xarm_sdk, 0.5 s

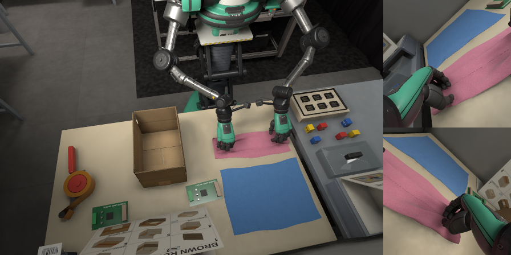R 573 -114 815, -2 -1 -100, 100 0 -2, 3, tips 15 39 123, 20 57 124, 4 58 124, -12 55 122, -28 57 110. L 570 112 817, -1 0 -100, -100 0 1, 20, tips 15 -30 124, 21 -65 126, 4 -65 126, -12 -64 122, -28 -66 109. Base. Camera 983 -354 1711, -50 9 -86, 17 99 0
right.set_servo_cartesian([572.9, -113.8, 815.2, -179.0, 0.3, 90.0])
right.set_gripper_position(29)
right.move_thumb(15.1, 39.3, 122.8)
right.move_index(20.4, 56.9, 123.8)
right.move_middle(4.0, 58.2, 124.0)
right.move_ring(-12.3, 55.2, 121.8)
right.move_little(-28.0, 57.1, 109.5)
left.set_servo_cartesian([570.3, 111.8, 817.0, 179.2, 0.2, -90.2])
left.set_gripper_position(181)
left.move_thumb(15.4, -29.7, 124.0)
left.move_index(21.1, -65.1, 125.6)
left.move_middle(3.7, -65.3, 125.7)
left.move_ring(-12.4, -64.5, 121.6)
left.move_little(-27.5, -66.5, 109.2)
base.move(0.0, 0.0, 0.0)

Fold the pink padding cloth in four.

right.set_servo_cartesian([573.9, -113.6, 808.7, -181.1, 0.1, 90.0])
right.set_gripper_position(104)
right.move_thumb(15.0, 33.4, 124.2)
right.move_index(20.9, 60.1, 125.4)
right.move_middle(4.0, 59.7, 125.0)
right.move_ring(-12.3, 60.3, 121.8)
right.move_little(-28.0, 61.7, 109.5)
left.set_servo_cartesian([570.1, 112.7, 810.5, 180.5, 0.5, -90.3])
left.set_gripper_position(211)
left.move_thumb(15.4, -29.5, 124.0)
left.move_index(21.7, -69.8, 126.7)
left.move_middle(3.8, -66.3, 125.7)
left.move_ring(-12.1, -64.6, 121.6)
